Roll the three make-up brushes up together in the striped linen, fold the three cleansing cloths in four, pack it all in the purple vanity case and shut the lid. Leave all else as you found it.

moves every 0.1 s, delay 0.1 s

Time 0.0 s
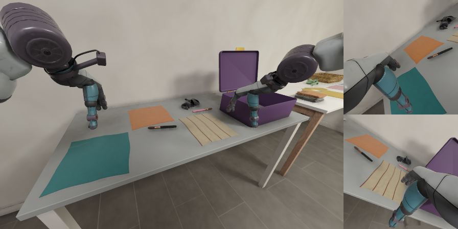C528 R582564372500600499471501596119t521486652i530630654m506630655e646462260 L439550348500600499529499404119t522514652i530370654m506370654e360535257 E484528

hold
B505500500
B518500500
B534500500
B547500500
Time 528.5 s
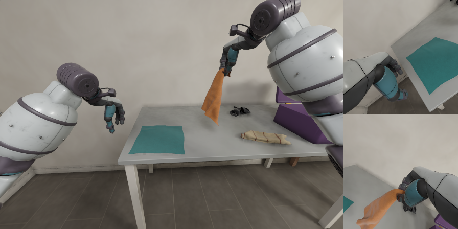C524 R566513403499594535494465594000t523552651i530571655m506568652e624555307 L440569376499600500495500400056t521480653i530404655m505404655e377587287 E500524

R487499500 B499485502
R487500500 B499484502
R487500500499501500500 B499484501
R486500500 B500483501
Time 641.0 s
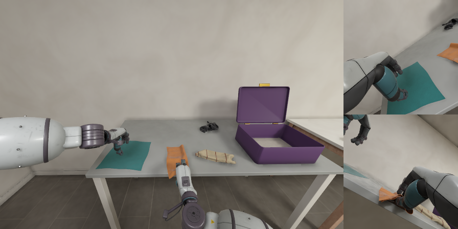C524 R515637374496557582497418557008t522543653i529570655m506572655e627622272 L436612391501597526497526403057t521480653i530404655m506403654e353533274 E500524

Rt500504500i500494500m500495500
Rt500505500i500493499m500495500
Rt500505500m500495500
Rt500507500m500494500
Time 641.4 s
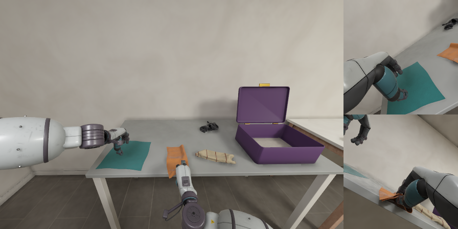C524 R515637374496557582497418557000t522545654i530565656m506566655e627622272 L436612391501597526497526403057t521480653i530404655m506403654e353533274 E500524

Rt500509498i500492498m500498499
Rt502520494i499485495m500494497
Rt503529488i499479491m501491495
Rt503531488i499478491
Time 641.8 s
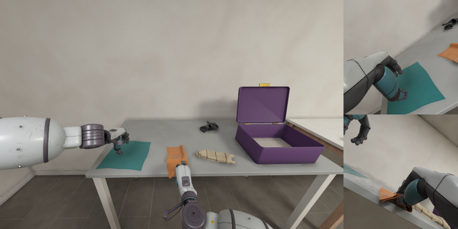C524 R515637374496557582497418557000t521546655i530565656m506562654e627622272 L436612391501597526497526403057t521480653i530404655m506403654e353533274 E500524

Rt503531488
hold
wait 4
R500500499
R500500498 B502500500
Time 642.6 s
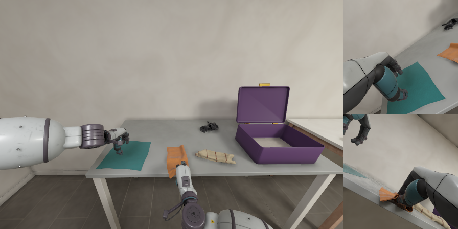C524 R515637374496557582497418557000t519546654i525564655m507561654e627622272 L436612391501597526497526403057t521480653i530404655m506403654e353533274 E500524

R500500496 B504500500
R500500495 B505500500
R500501494 B507500500
R500500491 B509500500
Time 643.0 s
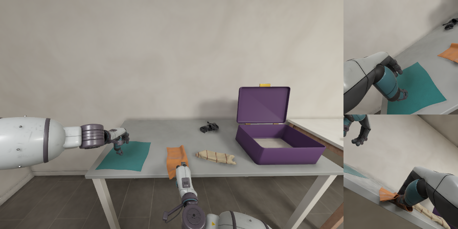C524 R515637372496557582497418557000t519546654i525564655m507561654e627623271 L436612391501597526497526403057t521480653i530404655m506403654e353533274 E500524

R500500489e503500497 B510500500
R500501489e503499497 B511500500
R500500488e503501495 B513500500
R500500486e503502494 B514500500
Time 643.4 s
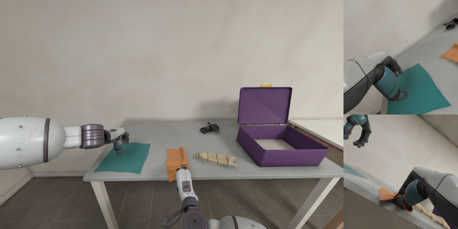C524 R515637368496557582497418557000t519546654i525564655m507561654e628623270 L436612391501597526497526404057t521480653i530404655m506403654e353533274 E500524

R500501485e503502494 B515500500
R500501485e503502494 B515500500
R500500484e503502493 B516500500
R500500483e503502492 B517500500
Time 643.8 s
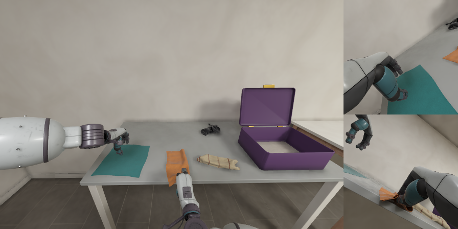C524 R515637361496557582497418557000t519546654i525564655m507561654e630624267 L436612391501597526497526403057t521480653i530404655m506403654e353532274 E500524

R500500483e503502492 B517500500
R500501484e502503493 B517500500
R500501484e502503493 B516500500
R499500484e502502493 B516500500
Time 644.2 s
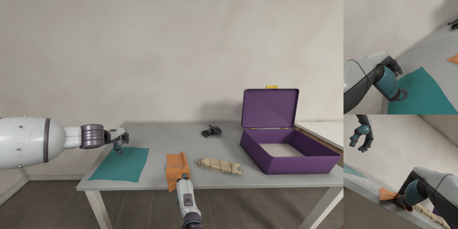C524 R516637354496557582497418557000t519546654i525564655m507561654e631625263 L436612391501597526497526403057t521480653i530404655m506403654e353533273 E500524

R499500484e502502494 B516500500
R500500485 B515500500
R500500487 B514500499
R500500488 B512500499
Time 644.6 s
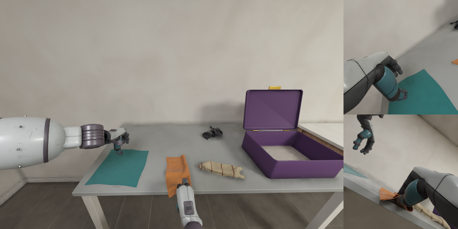C524 R516637347496558582497418557000t519546654i525564655m507561654e632626260 L436612391501597526497526403057t521480653i530404655m506403654e353533274 E500524

R500500488 B511500500
R500500489 B510500500
R500499492 B509500500
R500500494 B507500500
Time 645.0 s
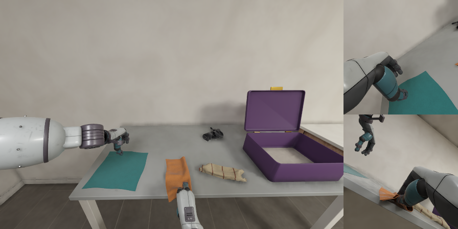C524 R516637343496557582497418557000t519546654i525564655m507561654e633627258 L436612391501597526497526403057t521480653i530404655m506403654e353533274 E500524

R500500495e501499500 B505500500
R500500496 B503500500
hold
hold
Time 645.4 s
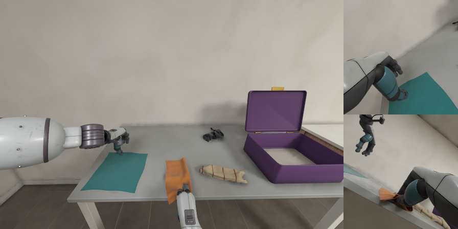C524 R516637341496557582497418557000t519546654i525564655m507561654e633627258 L436612391501597526497526403057t521480653i530404655m506403654e353533274 E500524

R500494503497500500500
R499488507494500500500
R498481511490500500500
R498478513488500500500
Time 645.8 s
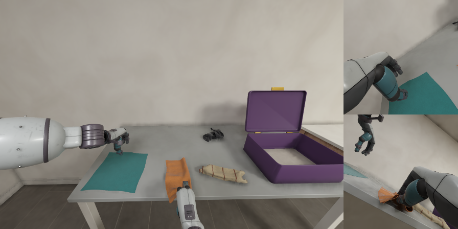C524 R515634343496562578497422562000t519546654i525564655m507561654e633626260 L436612391501597526497526403057t521480653i530404655m506403654e353533275 E500524

R498478513487500500500e496488524
R498481513487500499500
R498483514486500499500
R499485514486500499500
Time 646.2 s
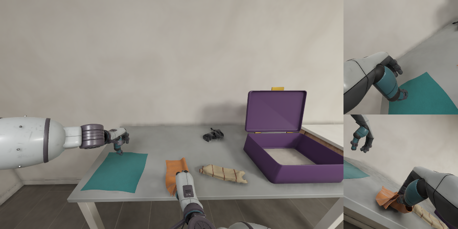C524 R514626348497576565496435576000t519546654i525565655m507561654e631621269 L436612391501597526497526403057t521480653i530404655m506403654e353533274 E500524

R500486514486500500500
R500488514486500500500e493485524
R499489514485500500500
R499490514485500499500
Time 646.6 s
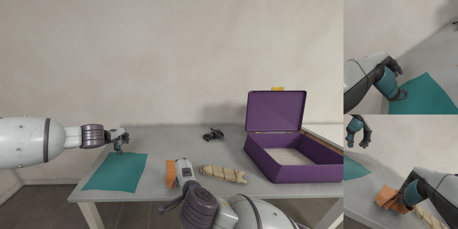C524 R514621353497588548496452587000t519546654i525565655m507561654e628616278 L436612391501597526497526403057t521480653i530404655m506403654e353533275 E500524

R500491514486500499500
R500493515486500500500
R500495515486500500500
R499495516486500500500m500492496e489487519
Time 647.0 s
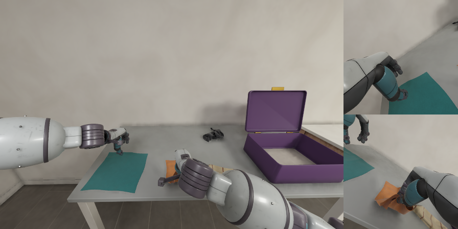C524 R514619358498596529495471596000t519546654i525565655m507561654e623612287 L436612391501597526497526403057t521480653i530404655m506403654e353533274 E500524

R499496516486500499500
R499496516486500499500
R499497516486500500500
R500498516486500500500
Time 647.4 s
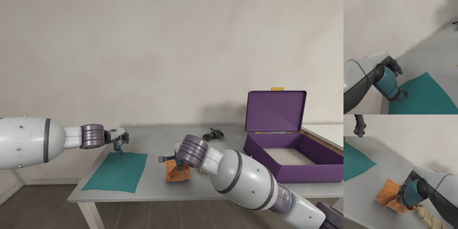C524 R514618364500600508495492600000t519546654i525565655m506561654e618607295 L436612391501597526497526403057t521480653i530404655m506403654e353533275 E500524

R500498515487500500500i503478491
R499499513489500499500
R500499510492500499500
R500500507494500500500
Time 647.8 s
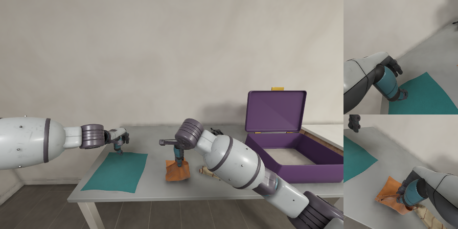C524 R513617369501599490495510599000t520547654i531564655m506561654e612604301 L436612391501597526497526403057t521480653i530404655m506403654e353533275 E500524

R500500504
hold
hold
hold
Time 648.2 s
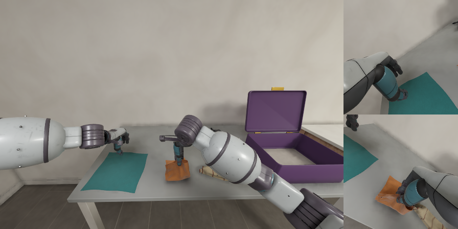C524 R513617370500599486495514599000t520547654i531563655m506561654e610603303 L436612391501597526497526403057t521480653i530404655m506403654e353533275 E500524

hold
hold
hold
hold
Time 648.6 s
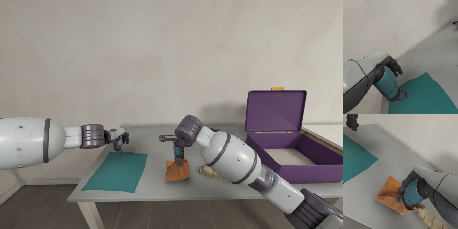C524 R513617370500599486495514599000t520547654i531563655m506561654e610603303 L436612391501597526497526403057t521480653i530404655m506403654e353533274 E500524

R500500501499500500500
R500500504497500500500
R500501509494500500500
R499502513490500500500
R499504516488500499500e486490514
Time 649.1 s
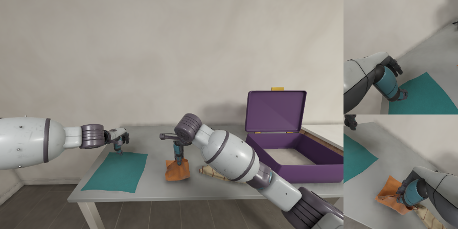C524 R513617372501598482495518598000t520547654i531563655m506561654e608602304 L436612391501597526497526403057t521480653i530404655m506403654e353533275 E500524

R499505517487500499500
R499505517487500499500
R499506516487500500500e486484514
R499507516488500500500e490478515
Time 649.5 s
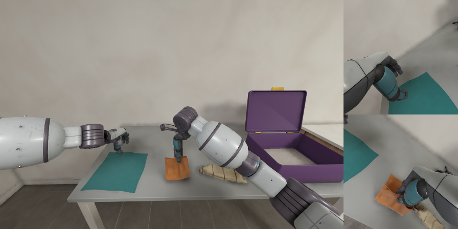C524 R513619378502593464495537593000t520547654i531563655m506561654e601598310 L436612391501597526497526403057t521480653i530404655m506403654e353532274 E500524

R500508517488500500500e487481514
R499509517488500499500e484482514
R499511517487500499500e483480514
R499511516487500500500e480483513
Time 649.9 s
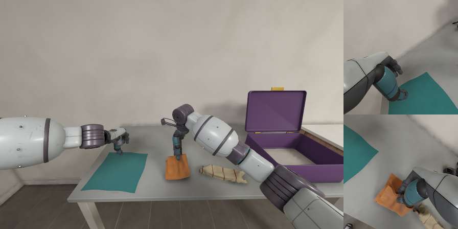C524 R512622384503584447496554584000t520547654i531563655m506561654e595590316 L436612391501597526497526403057t521480653i530404655m506403654e353533275 E500524

R500513516488500500500
R500515515488500500500
R500516514490500499500
R499516512491500499500
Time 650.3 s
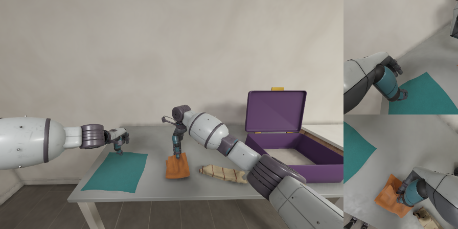C524 R512627390503572431496569572000t520547654i531563655m506561654e584584321 L436612391501597526497526403057t521480653i530404655m506403654e353533275 E500524

R499515510493500499500e479489508
R499513508495500500500e484487508
R500511507497500500500e487490505
R500508505498500500500e489495503
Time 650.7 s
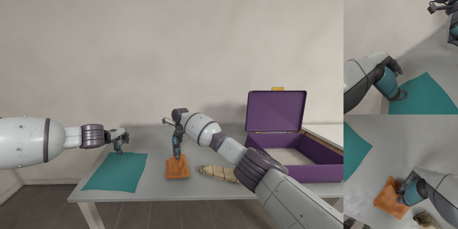C524 R512633394504563423497577563000t520547654i531563655m506561654e574580324 L436612391501597526497526403057t521480653i530404655m506403654e354533274 E500524

R500505502
hold
R501500500500500500500
hold
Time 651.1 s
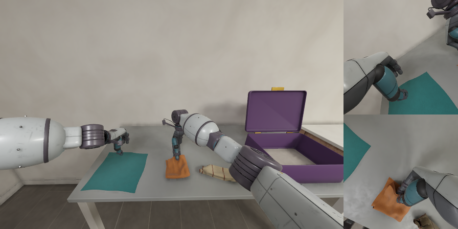C524 R512635396504562421497579562000t520547654i531563655m506561654e571579325 L436612391501597526497526403057t521480653i530404655m506403654e353533274 E500524

R500500500
hold
hold
R500500501
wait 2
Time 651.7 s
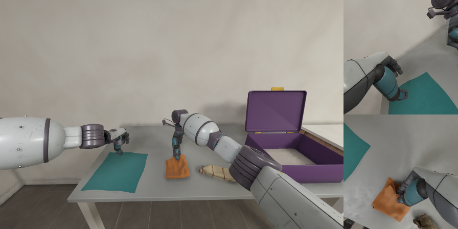C524 R512635396504562421497579562000t520547654i531563655m506561654e571579325 L436612391501597526497526403057t521480653i530404655m506403654e353533274 E500524

R499500500
hold
hold
hold
R499502502
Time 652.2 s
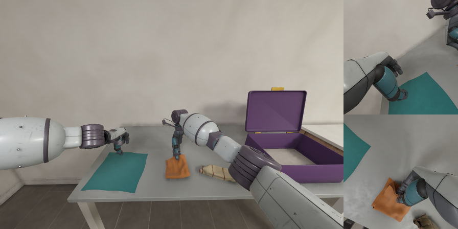C524 R512635396504562421497579562000t520547654i531563655m506561654e570579325 L436612391501597526497526403057t521480653i530404655m506403654e353533275 E500524

R498504504
R497505505
R497505504t504530488i497480491
R497503502t503522492i498487495m501498498
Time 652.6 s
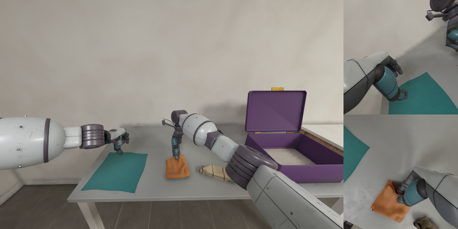C524 R511637397504561421497579561000t520547654i531563655m506561654e568578326 L436612391501597526497526403057t521480653i530404655m506403654e353533275 E500524

Rt502513496i497494497m500500499
R500498499t501502499i498504500m500506501
R501497498t502504499i499502499m500502500
R501497498t503500499i499504499m500505500
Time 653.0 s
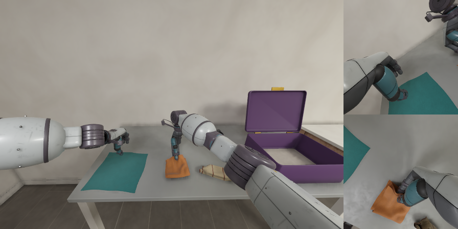C524 R510637397504562421497579562000t519548654i531566655m506565655e567578326 L436612391501597526497526403057t521480653i530404655m506403654e353533275 E500524

R500497498t503501499i499502499m500502500
R500498498t503497499i499505499m500505500
R500498498t502493500i499508499m500506500
Rt501489500i499511500m500509500
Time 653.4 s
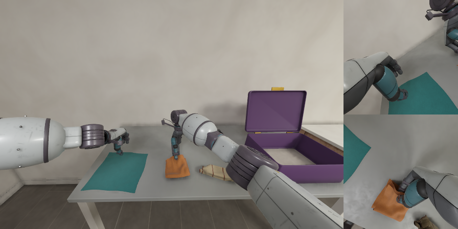C524 R511636397504562421497579562002t522547653i530570654m506570654e568579326 L436612391501597526497526403057t521480653i530404655m506403654e353533275 E500524

Rt499497500i500502501m500502500
R500500504501500500500t499497500i501501501m500503500
R499500507502500500500t499496500i501502500m500505500
R499499511504500500500t499492500i500508500m500509500
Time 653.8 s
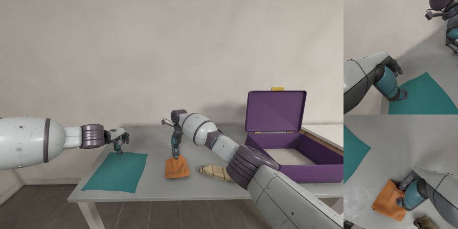C524 R511635397504562422497578562015t522540653i530576654m506575654e568578326 L436612391501597526497526403057t521480653i530404655m506403654e353533275 E500524

R499499513505499500500t500491500i500508500m500509500
R500499513505500500500
R500499512504500500500
R500500509504500500500i500501500
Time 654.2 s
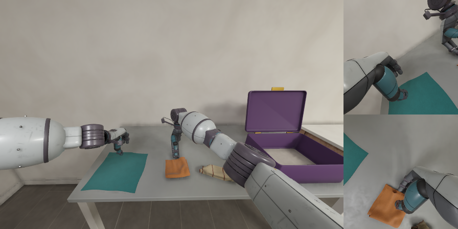C524 R510635403504567426497574567033t522531653i530584654m506585654e566576326 L436612391501597526497526403057t521480653i530404655m506403654e353533275 E500524

R499499507504500500500t500498500i500502500m500501500
R500493503505500500500t500495500i500505500m500505500
R500484502508500500500t500498500i500502500m500502500
R501478500512500501500t500495500i500504500m500504500
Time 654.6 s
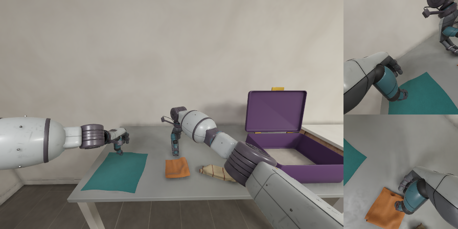C524 R510633405504572431496569572039t521528653i530588654m506588654e567576326 L436612391501597526497526403057t521480653i530404655m506403654e354533274 E500524

R500474498514499501500t500493500i500506500m500506500
R501475496515497502500t500490500i500510500m500509500e538500494
R501477495514495502500t500489500i500511500m500511500
R503480492514494502500t500489500i500511500m500511500
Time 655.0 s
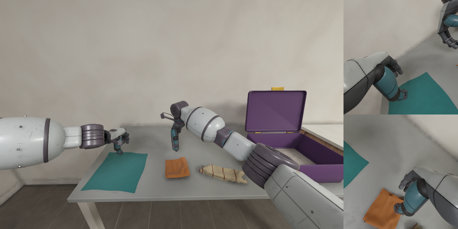C524 R510624405505585448493553585055t521520653i530596654m506596654e581576325 L436612391501597526497526403057t521480653i530404655m506403654e353533274 E500524

R503481489514494503500t500489500i500511500m500511500
R505483486514493503500t500491500i500509500m500509500
R506485484513493502500
R506489483512494502500
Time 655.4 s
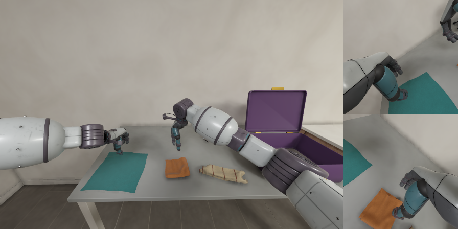C524 R512616401506594468482533593081t521508653i530609655m505609654e596578320 L436612391501597526497526403057t521480653i530404655m506403654e353533274 E500524

R505492484510495502500
R504495487508496502500
R503497490505497501500
R502499494502499501500
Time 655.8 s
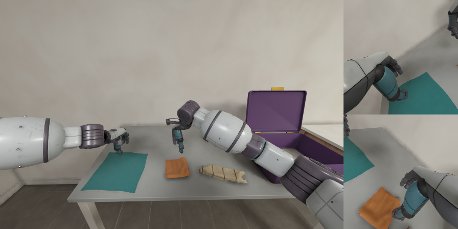C524 R514613396505598482475518595083t521506653i530610655m505610654e608580315 L436612391501597526497526403057t521480653i530404655m506403654e353533274 E500524

hold
R500501500500500500500
R500500501
R501501500t500504500i500498500m500498500
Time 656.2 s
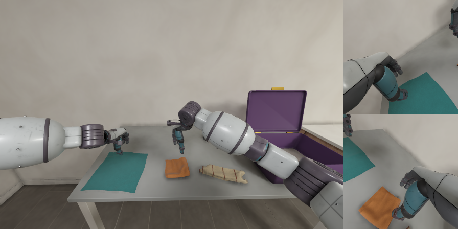C524 R514613395505599484474517595083t521506653i530610655m505610654e610581313 L436612391501597526497526403057t521480653i530404655m506403654e353533274 E500524

R503504497502502500500t500508500i500494500m500495500e507500496
R506510493505505501500t500511500i500491500m500491500
R509516490507508501500t500511500i500490500m500490500
R510521488508509501500t500504500i500490500m500489500
